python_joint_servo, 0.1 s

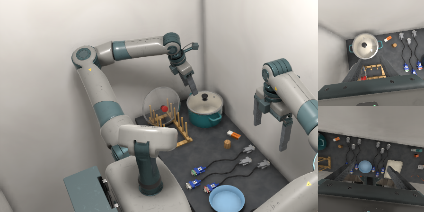R joints 118 7 -85 88 -62 99 -96, 513 65 346, 0 0 -100, 0 -100 0, 128. L joints 14 108 -4 115 104 -77 24, 468 547 239, 28 -1 -96, 0 -100 1, 66. Torso joints 598. Camera -152 -688 1337, 27 71 -65, 90 -42 -9
right.servo_j([2.063, 0.129, -1.477, 1.537, -1.089, 1.729, -1.672])
right.gripper.move(0.128)
left.servo_j([0.246, 1.883, -0.069, 2.013, 1.814, -1.339, 0.412])
left.gripper.move(0.066)
torso.move(0.598)

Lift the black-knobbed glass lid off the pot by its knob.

right.servo_j([2.064, 0.130, -1.474, 1.545, -1.081, 1.730, -1.663])
left.servo_j([0.310, 1.775, -0.192, 1.991, 1.619, -1.176, 0.411])
